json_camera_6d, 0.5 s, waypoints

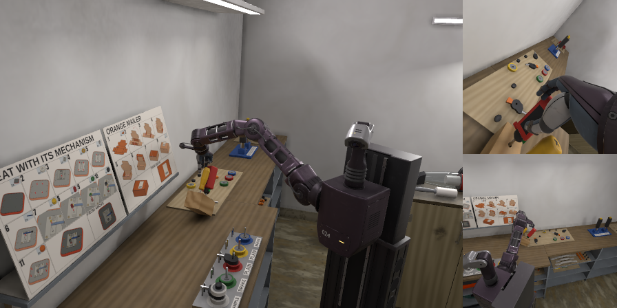R -137 68 1675, -4 95 32, 23 -30 93, 52, tips 12 7 104, 20 71 105, 5 72 105, -8 34 55, -18 33 50. Base. Camera 817, 4 -95 -32
{"arm": {"position": [-0.137, 0.068, 1.675], "rotation": [-0.973, -0.109, 0.202, 0.226, -0.301, 0.927], "gripper": 0.052, "thumb": [0.012, 0.007, 0.104], "index": [0.020, 0.071, 0.105], "middle": [0.005, 0.072, 0.105], "ring": [-0.008, 0.034, 0.055], "little": [-0.018, 0.033, 0.050]}, "base": [0.000, 0.000, 0.000]}

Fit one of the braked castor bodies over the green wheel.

{"arm": {"position": [-0.137, 0.068, 1.675], "rotation": [-0.973, -0.110, 0.202, 0.226, -0.301, 0.926], "gripper": 0.053, "thumb": [0.012, 0.007, 0.104], "index": [0.020, 0.071, 0.105], "middle": [0.005, 0.073, 0.105], "ring": [-0.008, 0.034, 0.055], "little": [-0.018, 0.033, 0.050]}, "base": [-0.008, -0.008, 0.000]}
